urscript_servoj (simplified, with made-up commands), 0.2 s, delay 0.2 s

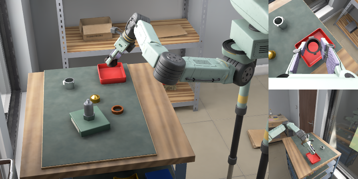R joints -28 107 79 116 99 72 -56, 688 -317 112, 45 -35 -82, -62 -79 0, 44. Torso joints 618. Camera 908 1345 985, -16 -83 -53, -98 19 0
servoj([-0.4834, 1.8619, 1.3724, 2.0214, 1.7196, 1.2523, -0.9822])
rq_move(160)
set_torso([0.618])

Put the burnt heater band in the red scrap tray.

servoj([-0.4487, 1.8449, 1.4138, 2.0305, 1.7631, 1.2327, -1.0155])
rq_move(181)
